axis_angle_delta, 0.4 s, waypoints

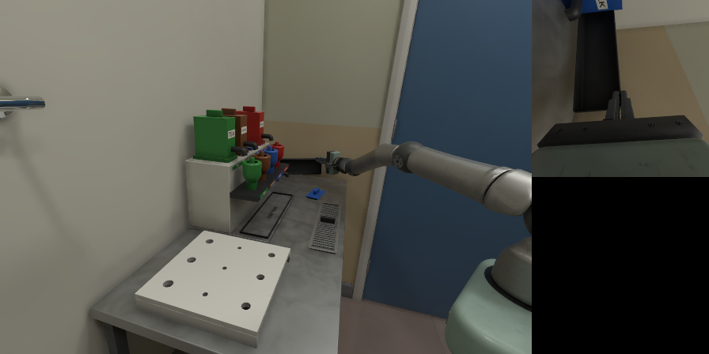R 893 -361 115, 99 -9 -5, 5 2 100, 3. Base. Camera 80 697 437, 72 -62 -31, -64 -77 3

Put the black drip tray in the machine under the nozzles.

position: -10.9 9.7 1.0; rotation: 0.03 0.05 -1.00 16.1; gripper: 0.0
base: 0.0 0.0 0.0
